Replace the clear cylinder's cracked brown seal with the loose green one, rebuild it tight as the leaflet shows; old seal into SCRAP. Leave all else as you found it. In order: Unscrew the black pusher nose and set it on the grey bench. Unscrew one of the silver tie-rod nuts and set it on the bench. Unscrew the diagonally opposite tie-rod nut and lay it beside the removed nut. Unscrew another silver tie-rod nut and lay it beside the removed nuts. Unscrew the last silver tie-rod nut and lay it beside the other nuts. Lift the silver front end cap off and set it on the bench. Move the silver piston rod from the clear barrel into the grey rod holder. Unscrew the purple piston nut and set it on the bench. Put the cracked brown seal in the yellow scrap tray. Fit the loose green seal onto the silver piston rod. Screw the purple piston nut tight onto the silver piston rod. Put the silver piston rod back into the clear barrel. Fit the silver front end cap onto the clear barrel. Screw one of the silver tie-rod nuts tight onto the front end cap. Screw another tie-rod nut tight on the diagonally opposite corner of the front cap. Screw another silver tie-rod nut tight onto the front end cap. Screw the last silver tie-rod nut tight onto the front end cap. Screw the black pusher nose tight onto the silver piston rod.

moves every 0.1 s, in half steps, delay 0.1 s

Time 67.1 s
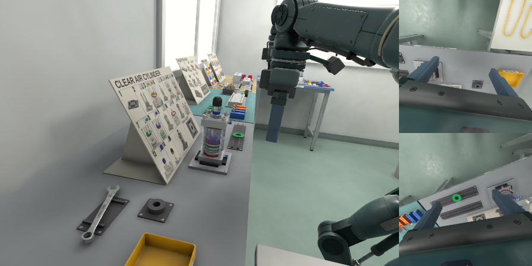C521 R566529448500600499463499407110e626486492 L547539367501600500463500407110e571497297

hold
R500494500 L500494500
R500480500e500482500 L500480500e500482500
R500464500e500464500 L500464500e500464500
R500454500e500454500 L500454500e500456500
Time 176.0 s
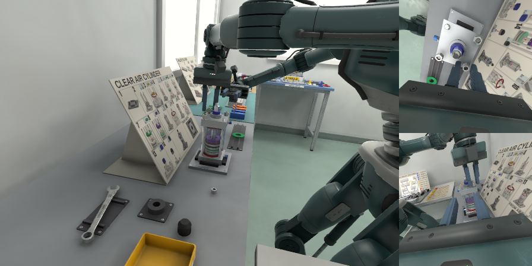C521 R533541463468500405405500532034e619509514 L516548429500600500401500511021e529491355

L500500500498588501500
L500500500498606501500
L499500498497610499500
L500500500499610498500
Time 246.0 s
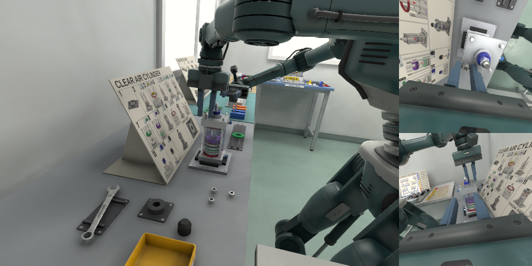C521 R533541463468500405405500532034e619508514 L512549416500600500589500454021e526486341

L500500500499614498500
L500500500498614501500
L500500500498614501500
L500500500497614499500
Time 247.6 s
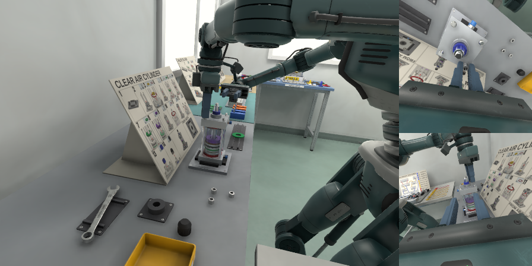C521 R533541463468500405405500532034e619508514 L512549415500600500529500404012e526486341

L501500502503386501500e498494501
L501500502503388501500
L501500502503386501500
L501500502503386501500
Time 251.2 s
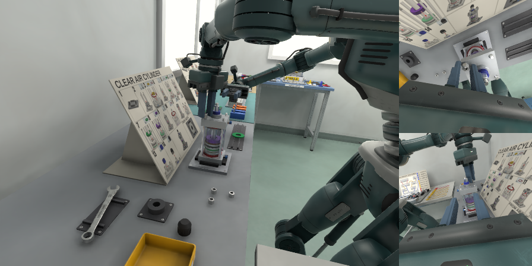C521 R533541463468500405405500532034e619508514 L512549415500600500592500538021e526485341

L500500500497608499500
L498500501497610499500
L501500502499610498500
L500500500500610500500
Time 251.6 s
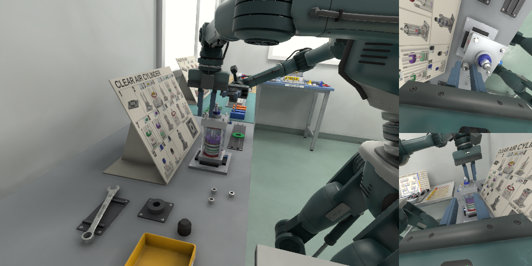C521 R533541463468500405405500532034e619508514 L512549416500600500594500467021e526486342

L500500500500610500500
L500500500498602501500
L500500500498564501500
hold
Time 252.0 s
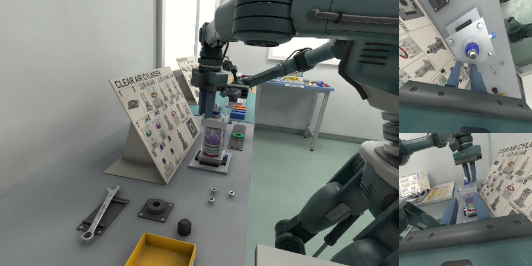C521 R533541463468500405405500532034e619508514 L512549416499600500542500409021e526486341

hold
hold
L500500500500500500479
hold
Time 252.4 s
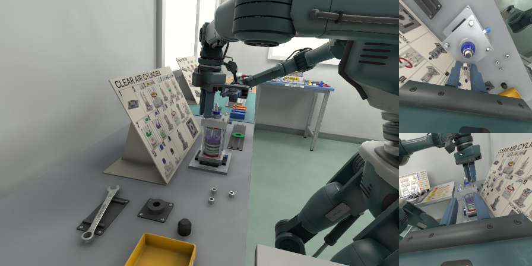C521 R533541463468500405405500532034e619508514 L512549416499600500541500409014e526486341

hold
hold
L500500500500474500500
L500500500502430499500
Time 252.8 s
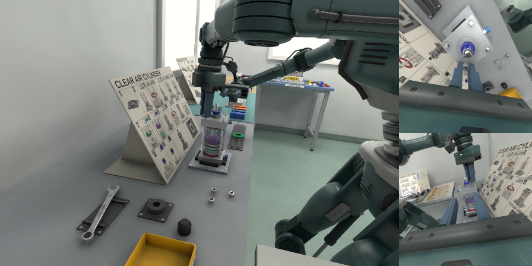C521 R533541463468500405405500532034e619508514 L512549416500600500555500416012e526486341

L500500500502400499500
L500500500502392499500
L500500500502390499500
L500500500503390501500
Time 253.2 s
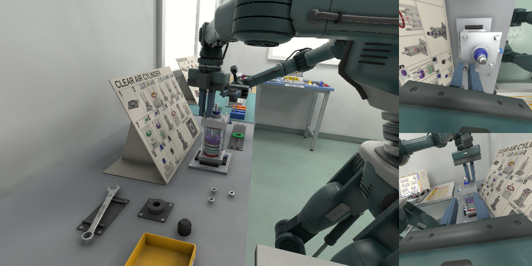C521 R533541463468500405405500532034e619508514 L512549416500600500596500473012e526486342

L500500500501392502500e499494498
L500500500502392499500
L500500500503390501500
L500500500501390502500
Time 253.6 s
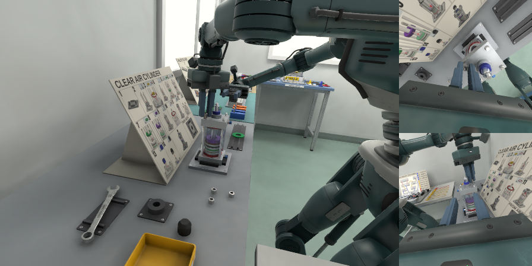C521 R533541463468500405405500532034e619508514 L512548416500600500585500553012e526485341

L500500500500390500500
L500500500502390499500
L500500500503390501500e500492500
L500500500501392502500
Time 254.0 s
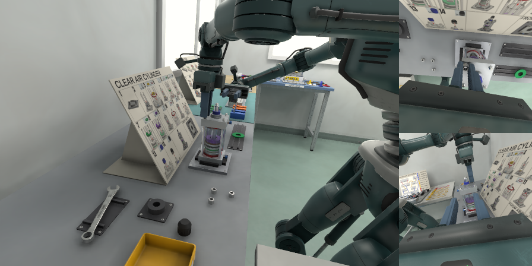C521 R533541463468500405405500532034e618508514 L512548416500600500517500599012e526485341

L500500500500390500500
L500500500502390499500
L500500500503390501500
L500500500503390501500
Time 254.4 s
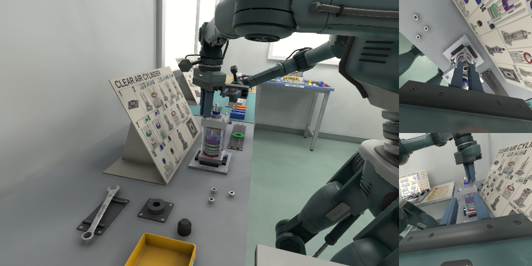C521 R533541463468500405405500532034e618508514 L512548415500600500430500571012e526484342

L500500500502390499500
L500500500502390499500
L501500502501416502510
L501500502500460500509
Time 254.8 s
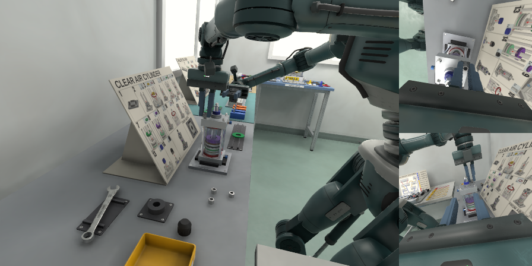C521 R533541463468500405405500532034e618508514 L512548416500600500401500511017e526484342

hold
hold
L499500498500526500500
L499500498500570500500
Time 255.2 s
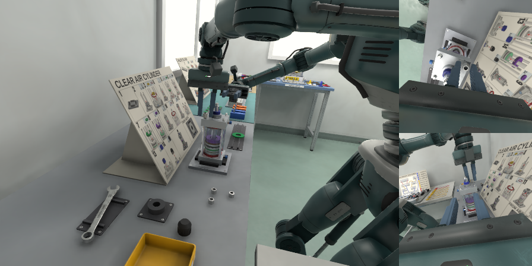C521 R533541463468500405405500532034e618508514 L512548416500600500403500524021e526484342

L500500500500600500500
L500500500500608500500
L500502500498610501500
L500502500498610501500
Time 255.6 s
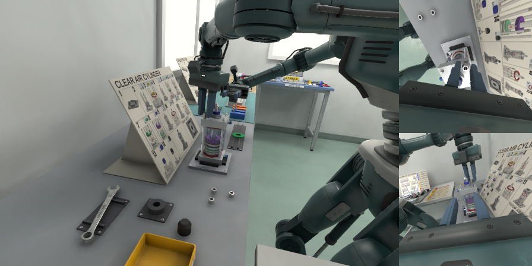C521 R533541463468500405405500532034e618508514 L512548415500600500443500582021e526484342

L501500502498610501500
L500500500499610498500
L500500500499610498500
L500500500500610500500
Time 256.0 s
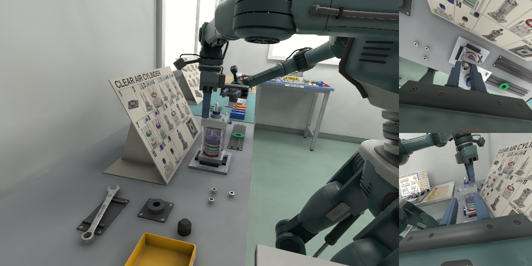C521 R533541463468500405405500532034e618508514 L512549416501600500523500597021e526485342

L500500500498610501500
L500500500498610501500
L500500500500608500500
L500500500500608500500
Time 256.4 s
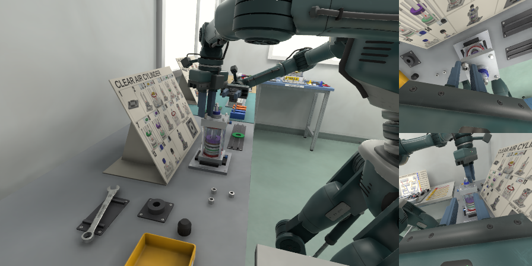C521 R533541463468500405405500532034e618508514 L512549415500600500592500539021e526485341

L500500500498608501500
L500500500497610499500
L500500500497610499500
L500500500500610500500
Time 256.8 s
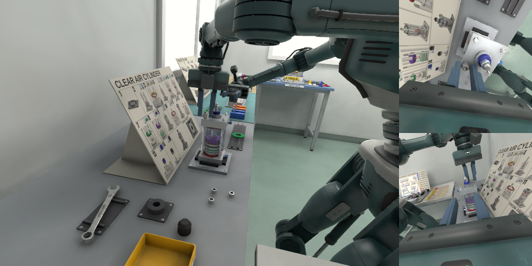C521 R533541463468500405405500532034e618508514 L512549416500600500594500467021e526486342

L500500500500610500500
L500500500497610499500
L500500500497584499479
L500500500500540500500
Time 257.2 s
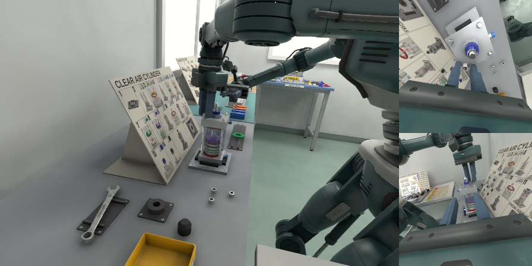C521 R533541463468500405405500532034e618508514 L512549416500600500543500410014e526486342

hold
hold
L500500500500474500500
L500500500500430500500
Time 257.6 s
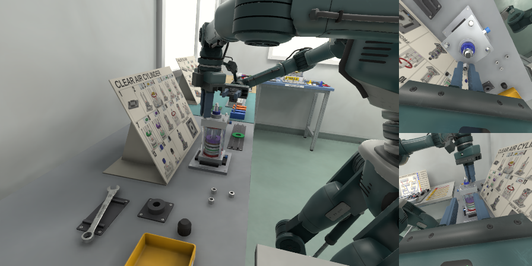C521 R533541463468500405405500532034e618508514 L512549416500600500555500416012e526486341

L500500500502400499500
L500500500503392501500
L500500500503392501500
L500500500503390501500
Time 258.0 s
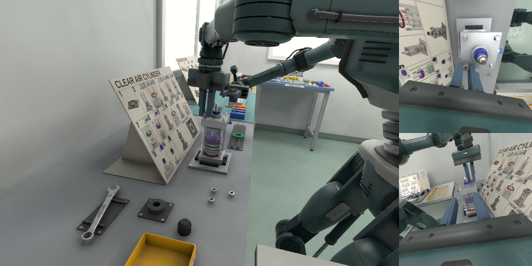C521 R533541463468500405405500532034e618508514 L512548416500600500596500473012e526486342

L500500500503390501500e498494501
L500500500502390499500
L500500500500392500500
L500500500501390502500
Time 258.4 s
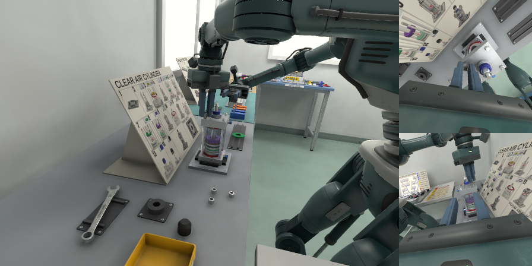C521 R533541463468500405405500532034e618508514 L512548416500600500584500553012e526485342

L500500500503390501500
L500500500503390501500
L500500500500390500500
L500500500500390500500
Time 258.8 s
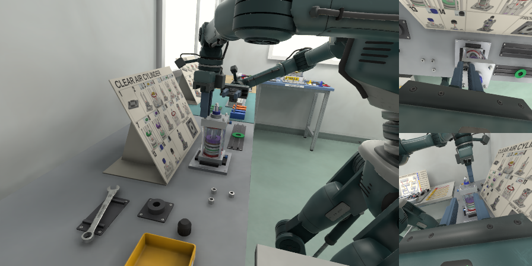C521 R533541463468500405405500532034e618508514 L512548416500600500506500600012e526485342

L500500500503392501500e500492500
L500500500503392501500
L500500500502390499500
L501500502502390499500
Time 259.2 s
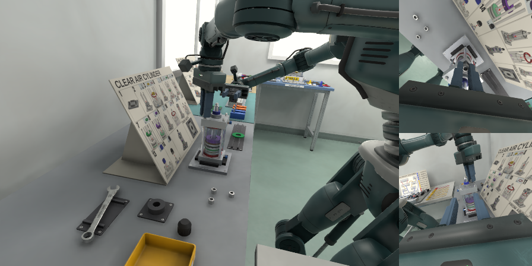C521 R533541463468500405405500532034e619508514 L512548415500600500438500579012e526484342

L501500502503390501500
L501500502503390501500
L501500502502416499500
L501500502500460500500
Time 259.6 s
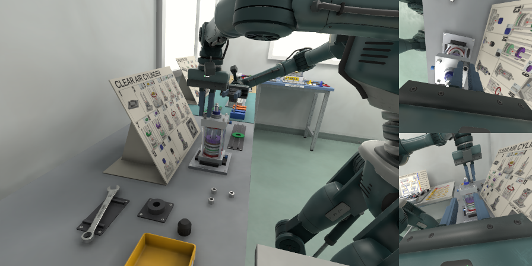C521 R533541463468500405405500532034e619508514 L512548415500600500401500511012e526484342

hold
hold
L500500500500500500510
L500500500500500500509
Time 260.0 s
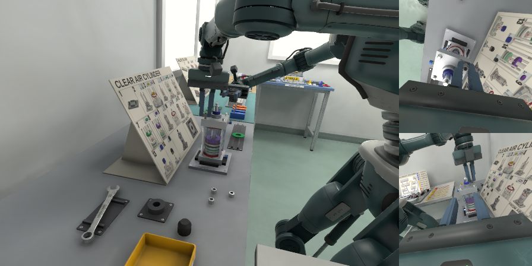C521 R533541463468500405405500532034e619508514 L512548416500600500400500509015e526483342

hold
L500500500
L500500500500510500500
L500500500500548500500
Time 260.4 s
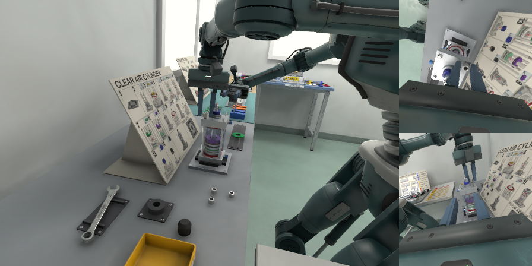C521 R533541463468500405405500532034e619508514 L512548416500600500401500517021e526483342

L500500500500588500500
L500500500500606500500
L500500500500610500500
L500500500498610501500
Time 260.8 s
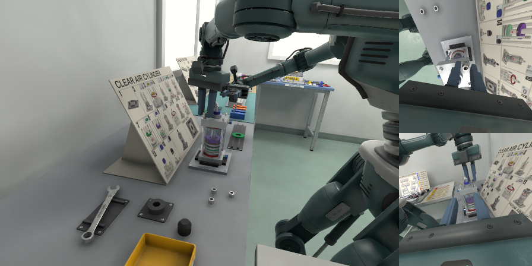C521 R533541463468500405405500532034e619508514 L512548416500600501443500582021e526484341

L500500500498610501500
L500500500497610499500
L499500498497608499500
L500500500500608500500
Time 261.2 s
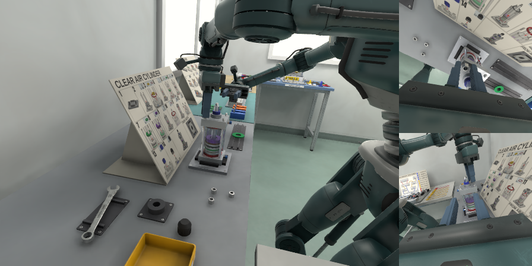C521 R533541463468500405405500532034e619508514 L512548415500600500512500599021e526485342

L500500500500610500500
L500500500500610500500
L501500502500610500500
L500500500498610501500
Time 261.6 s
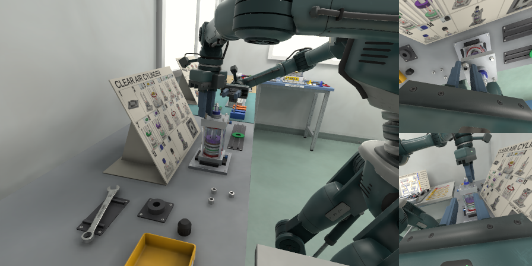C521 R533541463468500405405500532034e619508514 L512548416500600500588500548021e525485341

L500500500498610501500
L500500500498610501500
L500500500499610498500
L500500500499610498500
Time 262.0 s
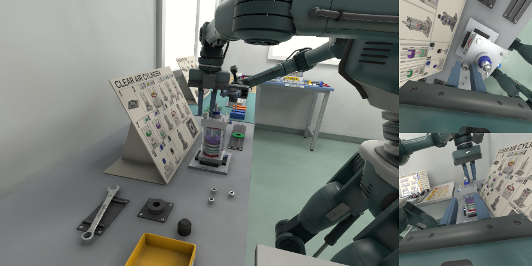C521 R533541463468500405405500532034e619508514 L512548416500600500594500467021e526486341

L500500500498610501500
L500500500498608501500
L500500500498602501479
L500500500500564500500
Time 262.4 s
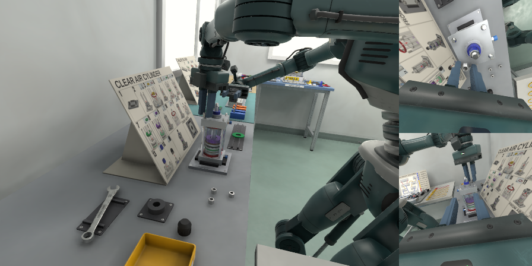C521 R533541463468500405405500532034e619508514 L512548416500600500545500411015e526486341

hold
hold
L500500500500492500500
L500500500500454500500
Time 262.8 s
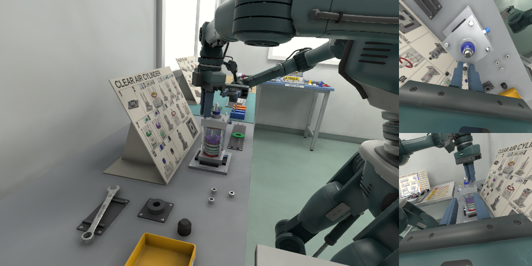C521 R533541463468500405405500532034e619508514 L512548416500600501543501410012e525486341

L500500500500412500500
L500500500502394499500
L500500500502390499500
L500500500502390499500
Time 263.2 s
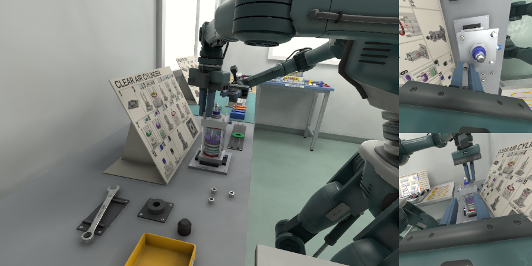C521 R533541463468500405405500532034e619508514 L512548416500600500593500463012e526486342

L500500500503390501500e499494498
L500500500503390501500
L500500500502392499500
L500500500502392499500
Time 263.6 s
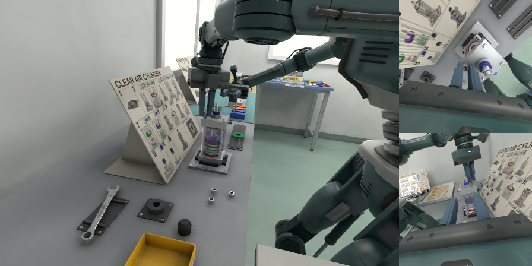C521 R533541463468500405405500532034e618508514 L512548416500600500590500544012e526485341

L500500500500390500500
L500500500500390500500
L500500500501390502500
Re501500502 L500500500501390502500e500492500
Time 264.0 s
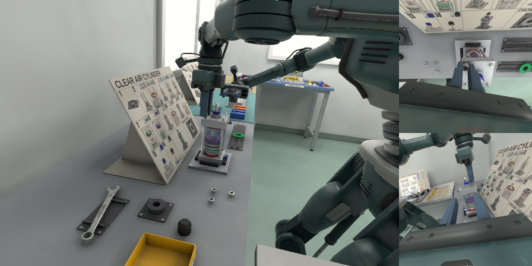C521 R533541463468500405405500532034e618508514 L512548416500600500517500599012e526485342

L500500500503390501500
L500500500503390501500
L500500500502390499500
L501500502502390499500
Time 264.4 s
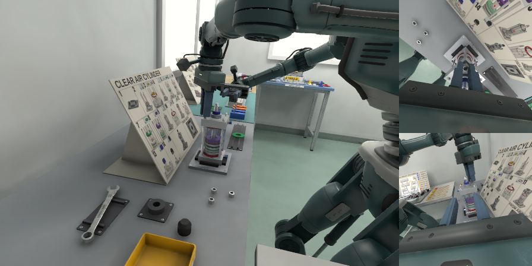C521 R533541463468500405405500532034e619508515 L512548415500600500446500584012e526484342

L501500502502392499500
L501500502503392501500
L501500502503398501510
L501500502502436499509
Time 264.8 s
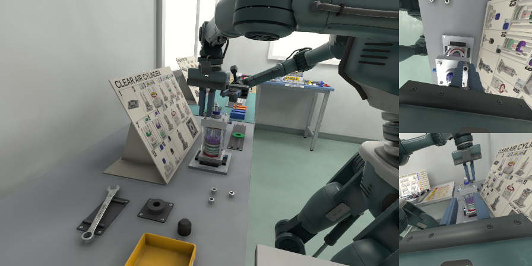C521 R533541463468500405405500532034e619508514 L512548415500600500402500519014e526484342

L500500500
hold
L499500498500508500500
L500500500500546500500
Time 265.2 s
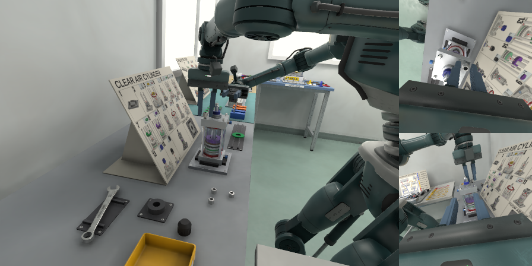C521 R533541463468500405405500532034e619508514 L512548416500600500401500512021e526484342

L500500500498588501500
L500500500498606501500
L500500500500610500500
L500500500500610500500
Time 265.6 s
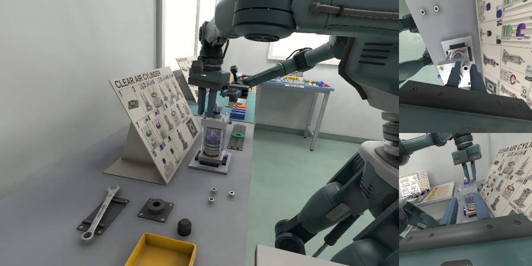C521 R533541463468500405405500532034e619508514 L512548415500600500443500582021e526484341

L500500500498610501500
L500500500498610501500
L500500500498610501500
L500500500500610500500
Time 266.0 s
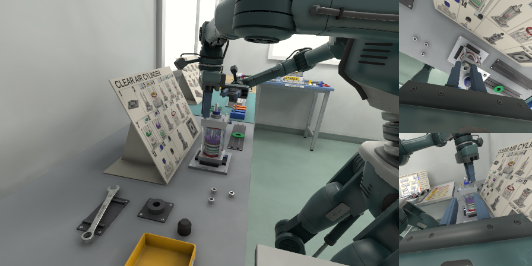C521 R533541463468500405405500532034e619508514 L512548415500600500513500599021e526485341

L500500500499610498500
L498500501498610501500
L501500502498610501500
L501500502500608500500
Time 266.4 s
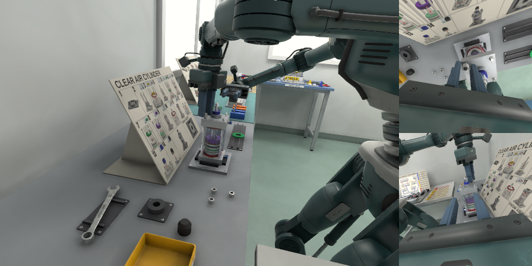C521 R533541463468500405405500532034e619508514 L512548416500600500582500557021e526485341

L500500500499610498500
L499500498498610501500
L500500500498608501500
L500500500498610501500
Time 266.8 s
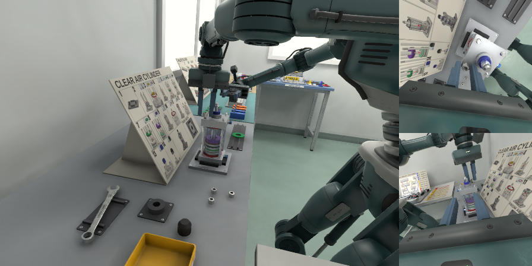C521 R533541463468500405405500532034e619508514 L512548416500600500597500477021e526486341

L500500500497610499500
L500500500499610498500
L500502500500602500500
L499502498500562500500
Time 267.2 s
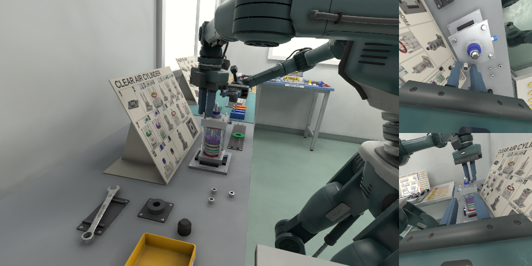C521 R533541463468500405405500532034e619508514 L512548416500600501550500413021e525486341

L500500500500522500500
hold
hold
L500500500500498500479
hold
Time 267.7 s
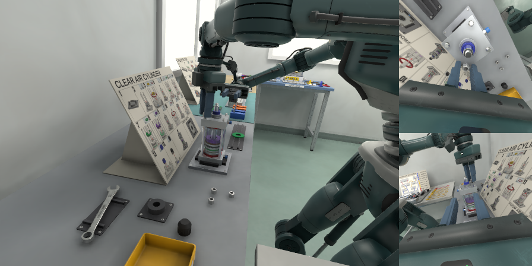C521 R533541463468500405405500532034e619508514 L512548416500600501541501409021e525486341

hold
hold
L500500500500492500500
L500500500500454500500
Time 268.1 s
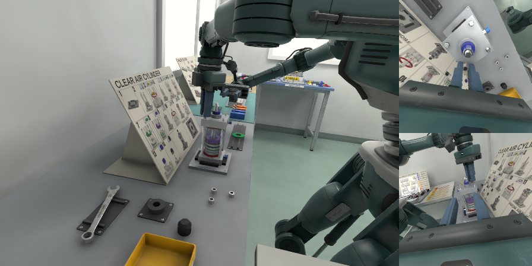C521 R533541463468500405405500532034e619508514 L512548416500600501542500409012e525486341

L500500500500414500500
L500500500500396500500
L500500500500392500500e500494500
L500498500501392502500
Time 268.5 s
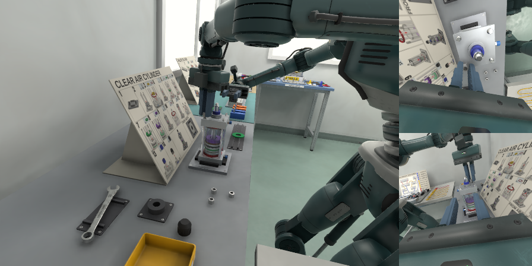C521 R533541463468500405405500532034e618508514 L512548416500600500588500453012e526486342

L500498500501392502500
L500498500503392501500
L500498500503392501500
L500498500503392501500
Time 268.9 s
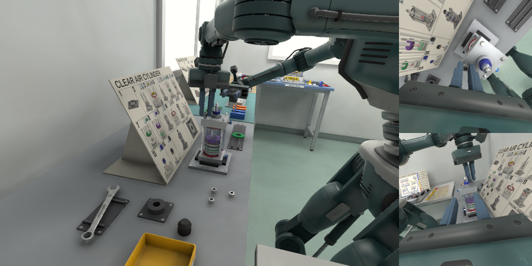C521 R533541463468500405405500532034e618508514 L512548416500600500594500533012e526485342

L500498500501394502500
L500498500501394502500e501490502
L500498500501392502500
L500498500501390502500
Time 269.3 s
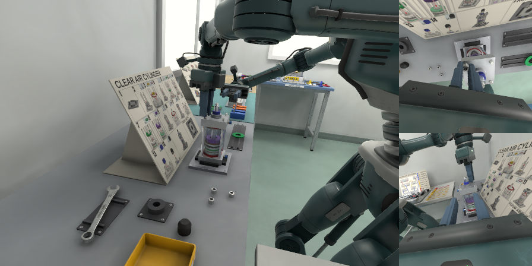C521 R533541463468500405405500532034e619509515 L512548416500600500530500595012e526484342

L500498500503392501500
L500498500503394501500
L500498500502394499500
L500498500502392499500
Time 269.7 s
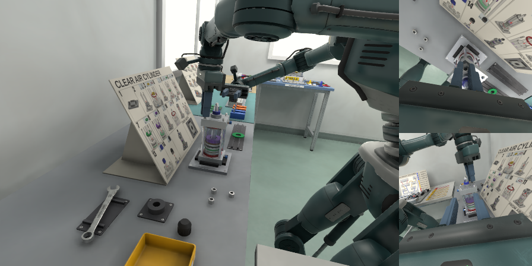C521 R533541463468500405405500532034e619508515 L512548416500600500460500592012e526484342

L500500500500400500500
L500498500500438500500
L500496500500478500500
hold
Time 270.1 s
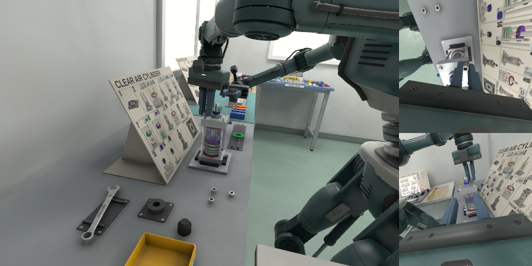C521 R533541463468500405405500532034e619508515 L512547416500600500416500555012e526483342

hold
hold
L500492500
L503482496500502500500
L514480475500508500500
